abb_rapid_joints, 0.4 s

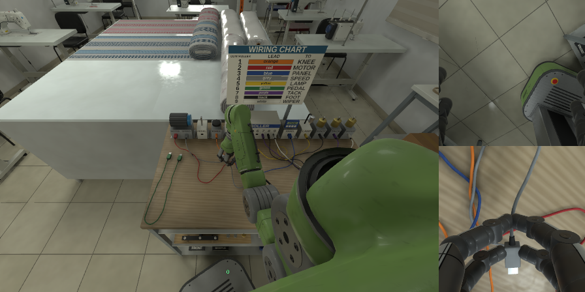R joints 19 -11 68 55 118 158 -1, 474 -305 73, -3 13 -99, -11 99 13, 0, tips 19 -4 146, 18 5 147, -18 14 145, -18 -13 146. L joints 54 -17 52 78 62 -151 121, 299 500 26, 0 0 -100, 38 -93 0, 126, tips 18 74 147, 18 -74 147, -18 -74 147, -18 74 147. Torso joints 728. Base. Head -30 50. Camera 99 -38 721, 56 -32 -76, -50 -87 0
T_ROB_R: MoveAbsJ [19.2,-11.2,68.5,55.3,118.0,158.3,-1.5], vmax, fine, tool0;
T_ROB_R: g_MoveTo 0.0;
T_ROB_R: Set_thumb [18.9,-4.2,145.9];
T_ROB_R: Set_index [18.4,4.7,147.2];
T_ROB_R: Set_middle [-18.4,14.0,145.3];
T_ROB_R: Set_ring [-18.4,-13.4,145.5];
T_ROB_L: MoveAbsJ [54.1,-16.7,52.2,78.4,62.4,-150.8,120.6], vmax, fine, tool0;
T_ROB_L: g_MoveTo 126.1;
T_ROB_L: Set_thumb [18.4,74.0,146.6];
T_ROB_L: Set_index [18.4,-74.1,146.5];
T_ROB_L: Set_middle [-18.4,-74.1,146.5];
T_ROB_L: Set_ring [-18.4,74.1,146.5];
Set_torso [728.2];
Set_base [0.0,0.0,0.0];
Set_head [-30.0,49.7];

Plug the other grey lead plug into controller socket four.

T_ROB_R: MoveAbsJ [28.8,4.4,55.2,53.1,119.7,156.4,10.9], vmax, fine, tool0;
T_ROB_R: Set_thumb [18.7,23.3,127.6];
T_ROB_R: Set_index [18.4,-35.2,116.0];
T_ROB_R: Set_middle [-18.4,-23.1,122.0];
T_ROB_R: Set_ring [-18.4,24.1,122.0];
Set_base [0.1,0.1,0.0];
